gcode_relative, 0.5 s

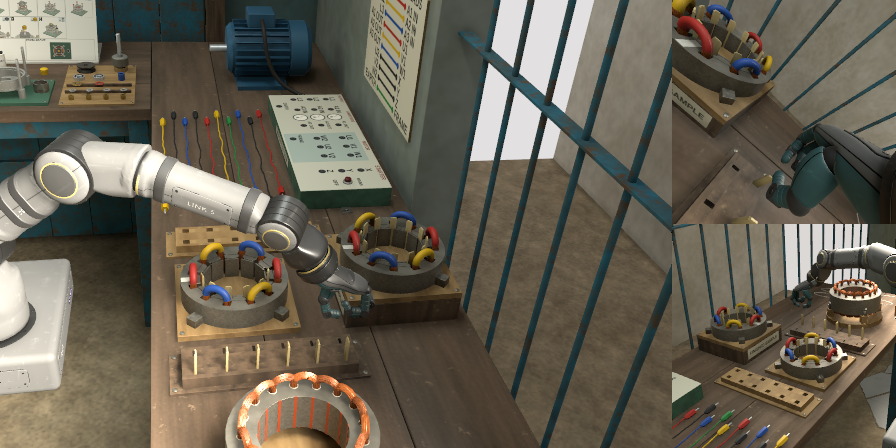R 632 -195 899, 0 0 -100, 100 -10 0, 6, tips 14 26 91, 15 53 92, 5 36 63. Base. Camera 373 -1055 1637, 22 82 -53, 97 -21 7

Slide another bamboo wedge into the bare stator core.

G91 G1 X3.1 Y-6.4 Z-11.9 A0.0 B0.3 C2.9 S5.6
